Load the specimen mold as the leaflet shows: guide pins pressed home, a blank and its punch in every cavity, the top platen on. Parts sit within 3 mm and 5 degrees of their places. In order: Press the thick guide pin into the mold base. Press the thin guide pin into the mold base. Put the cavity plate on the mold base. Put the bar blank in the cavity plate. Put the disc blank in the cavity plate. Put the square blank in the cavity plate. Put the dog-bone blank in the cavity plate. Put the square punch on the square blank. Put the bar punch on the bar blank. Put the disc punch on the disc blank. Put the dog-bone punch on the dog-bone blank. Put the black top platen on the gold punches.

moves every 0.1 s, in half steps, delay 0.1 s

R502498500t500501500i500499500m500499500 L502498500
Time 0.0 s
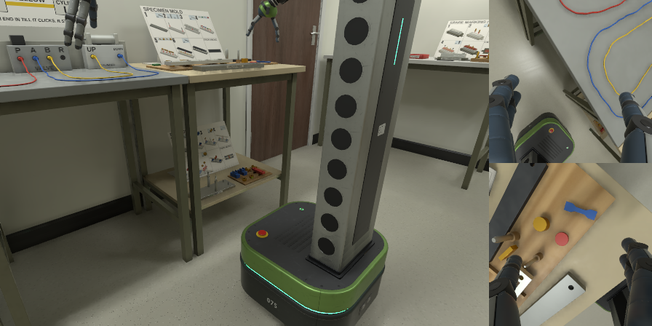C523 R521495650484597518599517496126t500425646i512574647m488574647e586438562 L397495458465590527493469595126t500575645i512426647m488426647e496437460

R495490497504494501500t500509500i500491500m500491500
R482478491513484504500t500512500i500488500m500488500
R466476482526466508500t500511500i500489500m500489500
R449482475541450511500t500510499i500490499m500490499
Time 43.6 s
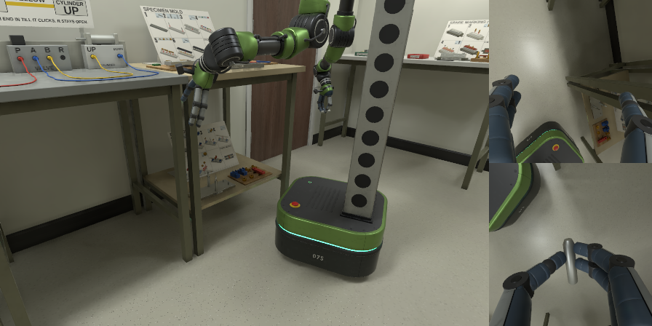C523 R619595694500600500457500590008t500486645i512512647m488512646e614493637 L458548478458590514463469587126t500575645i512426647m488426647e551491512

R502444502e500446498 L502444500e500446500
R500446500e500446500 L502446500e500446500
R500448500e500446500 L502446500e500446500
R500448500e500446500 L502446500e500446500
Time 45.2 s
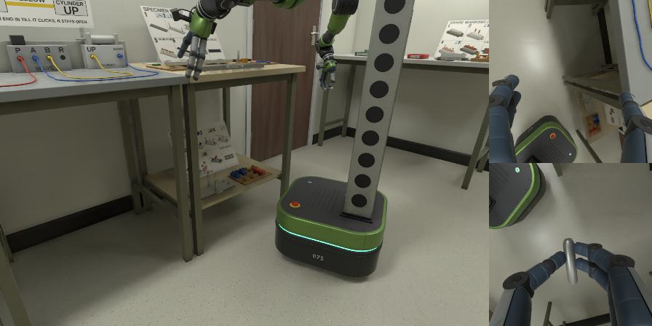C523 R619562694500600500457500590008t500486645i512512647m488512646e614458638 L458515477458590514463469587126t500575645i512426647m488426647e551456512

R502496500
Rt500519492m500483492
hold
hold
R485490497504482499500
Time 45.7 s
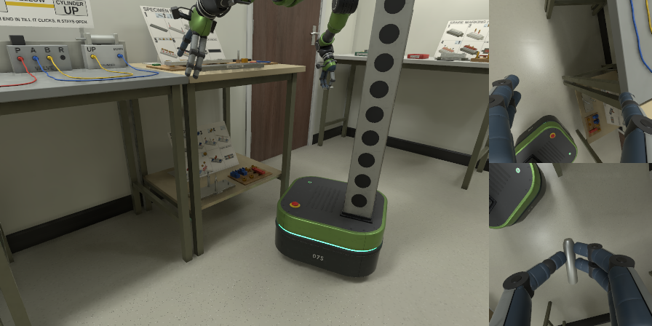C523 R619561694500600500457500590008t500487645i512512647m488512646e614458638 L458514477458590514463469587126t500575645i512426647m488426647e551456512

R466480494508464499500
R443466490512442498500
R425456487516424497500
R414448485518412497500
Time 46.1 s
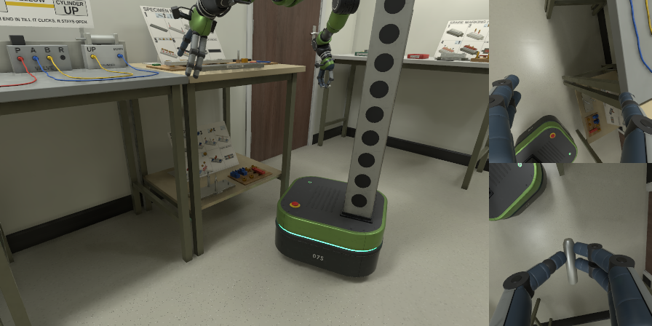C523 R613558693500600504439497579008t500487645i512512647m488512646e614459629 L458514478458590514463469587126t500575645i512426647m488426647e551456512

R412444484520406496500
R414442483519406494500
R417442480519404494500
R421442482521404492500
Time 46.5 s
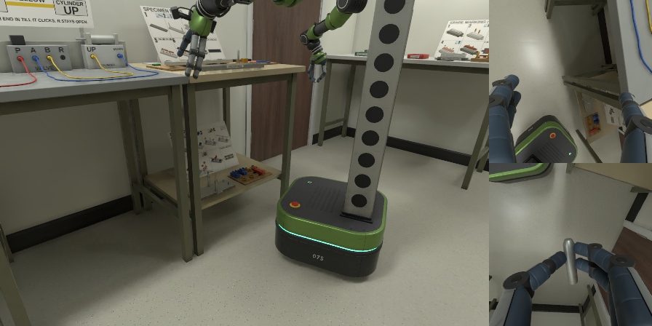C523 R600550691499599513410493543008t500487645i512512647m488512646e617458620 L458514477458590514463469587126t500575645i512426647m488426647e551456512

R427440479523404492500
R433438478525406491500
R436436475525406491500
R442436474526406489500
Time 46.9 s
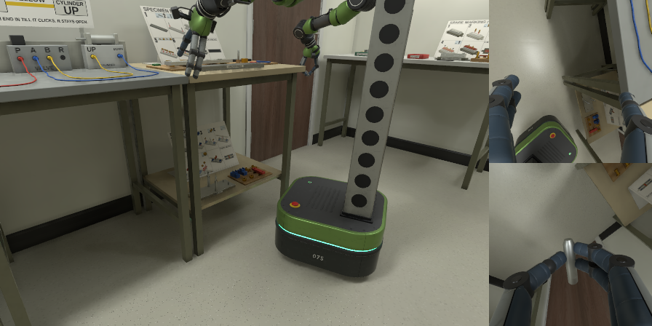C523 R585539688493597525402498482008t500487645i512512647m488512646e630456611 L458514477458590514463469587126t500575645i512426647m488426647e551456512

R446436473526406487500
R451434474526406487500
R455434474526406487500
R458436471528406489500
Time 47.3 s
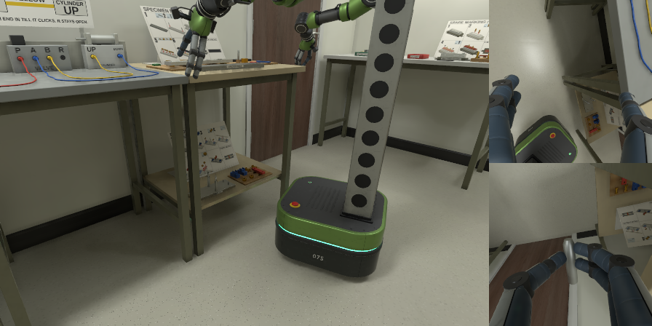C523 R577530684486594532421509439008t500487645i512512647m488512646e639454609 L458514477458590514463469587126t500575645i512426647m488426647e551456512

R460438469530406488500
R459440467530408486500
R459444463532408486500
R453452456536410485500
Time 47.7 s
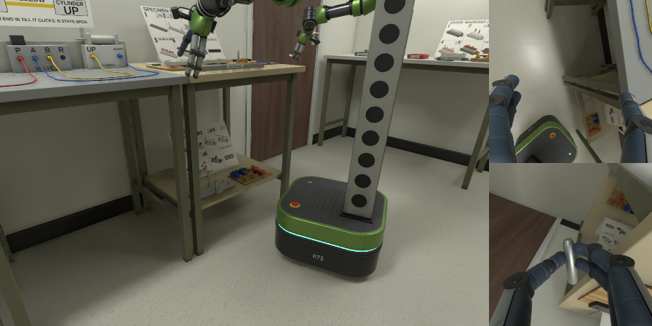C523 R568518678473589537470529409008t500487645i512512647m488512646e655448609 L458514477458590514463469587126t500575645i512426647m488426647e551456512

R450462448540410485500
R445470441542412484500
R440478436545414482500
R437482430549418481500
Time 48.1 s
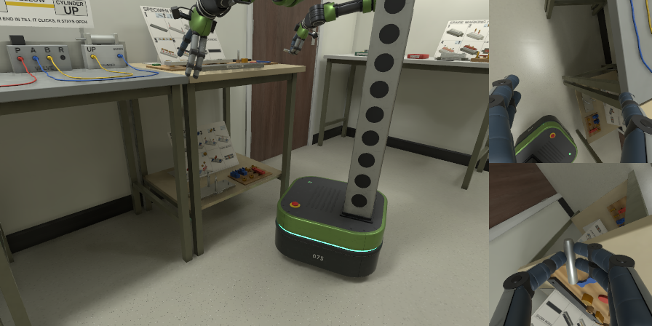C523 R559511670462584540520550416008t500487645i512512647m488512646e664444616 L458514477458590514463469587126t500575645i512426647m488426647e551456512

R434488427555422480500
R431490423560426481500
R431492421564428480500
R430494417569434479500
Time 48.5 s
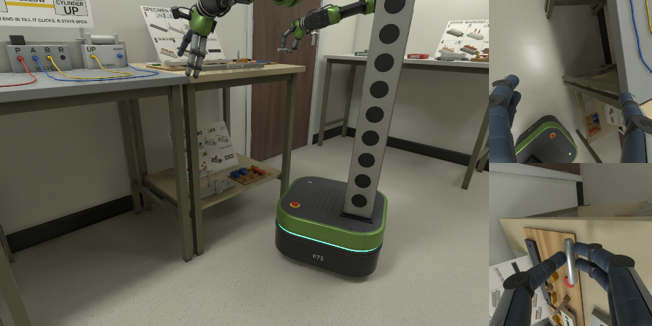C523 R549509659454576546554565447008t500487645i512512647m488512646e664445627 L458514477458590514463469587126t500575645i512426647m488426647e551456512

R430496415573440479500
R431496413578446480500
R431498413582452479500
R433498411586458478500
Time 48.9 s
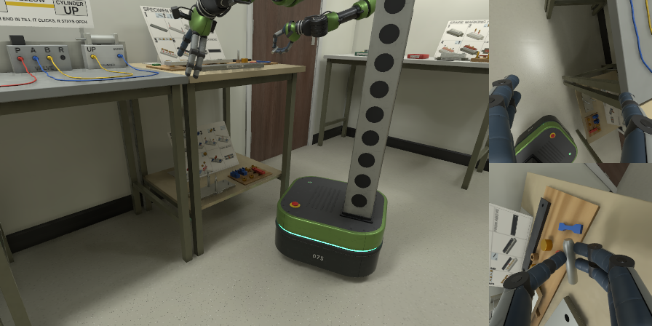C523 R536508644444559558574567505008t500487645i512512647m488512646e651450641 L458514477458590514463469587126t500575645i512426647m488426647e551456512

R433500411587464478500
R435502410589472478500
R437504410591478477500
R437506412589484478500
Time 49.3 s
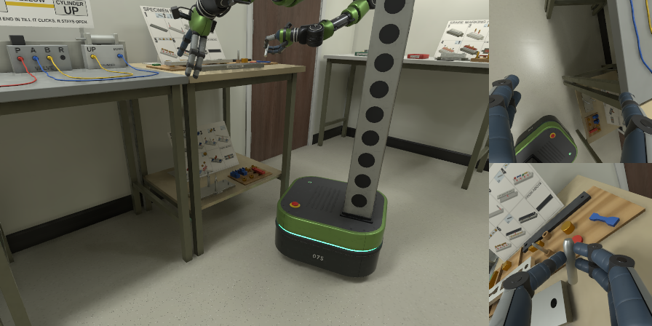C523 R524508630437533570577543548008t500487645i512512647m488512646e634456639 L458514477458590514463469587126t500575645i512426647m488426647e551456512

R440508415586490478500
R453514433568496484500
R469518455547498489500
R486516476
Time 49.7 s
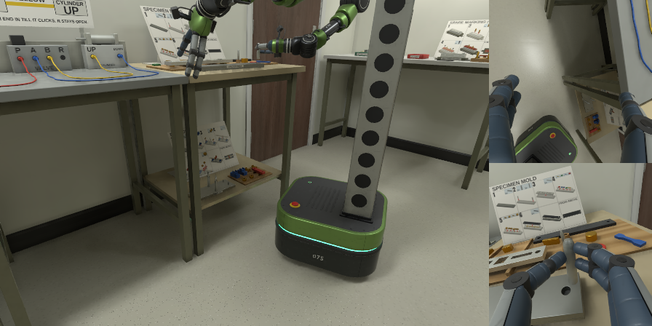C523 R515509617436506576577507564008t500487645i512512647m488512646e619458629 L458514477458590514463469587126t500575645i512426647m488426647e551456512

R496508491510500498500
hold
R502500502
hold
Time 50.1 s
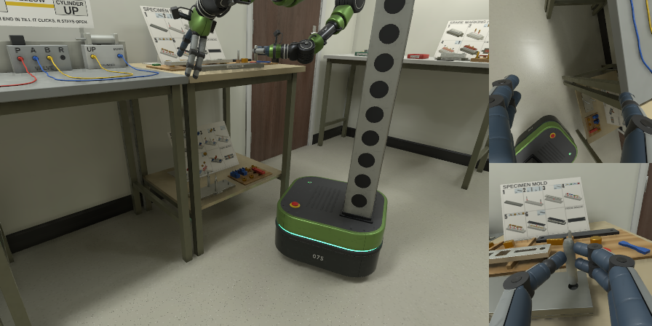C523 R514511615436501577577502564008t500487645i512512647m488512646e616459627 L458514477458590514463469587126t500575645i512426647m488426647e551456512

hold
R500506500502500502500
R500512500505500503500
R500514500
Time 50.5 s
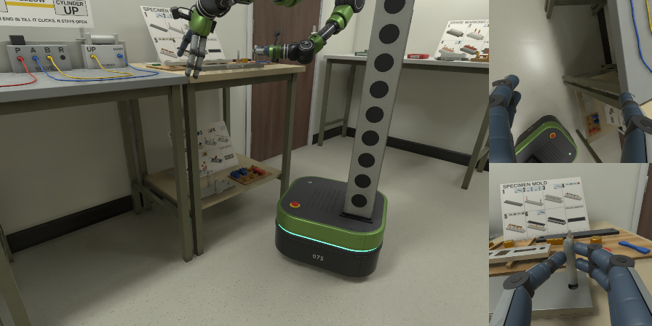C523 R513512615436500577577501564008t500487645i512512647m488512646e615459626 L458514477458590514463469587126t500575645i512426647m488426647e551456512

R502512500
R502510502
R504508501t500519491i500483493
R502508502
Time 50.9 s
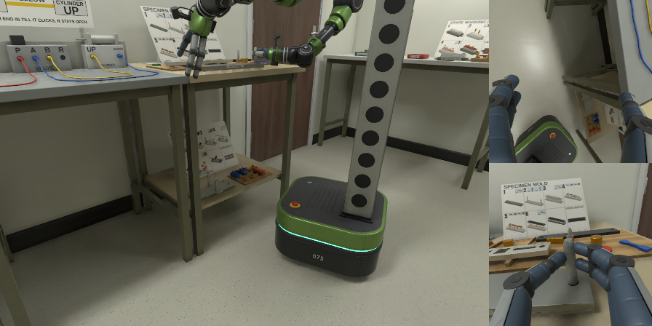C523 R513514615436499577577501564008t500487645i512512647m488512646e614459625 L458514477458590514463469587126t500575645i512426647m488426647e551456512

R502508502
hold
hold
hold
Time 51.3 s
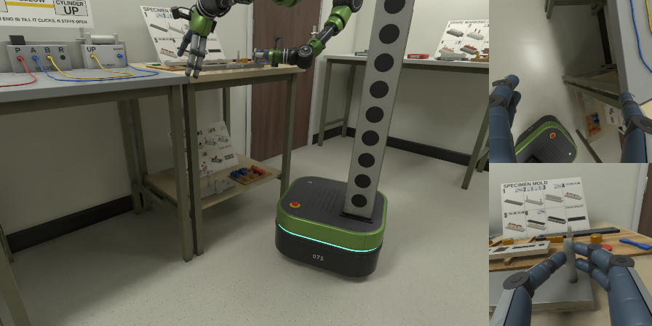C523 R513515615436498577577501564008t500487645i512512647m488512646e613459624 L458514477458590514463469587126t500575645i512426647m488426647e551456512

Rt500523488i500480491m500481491
Rt500528484i500476488m500476488
Rt500529483i500475487m500476487
hold
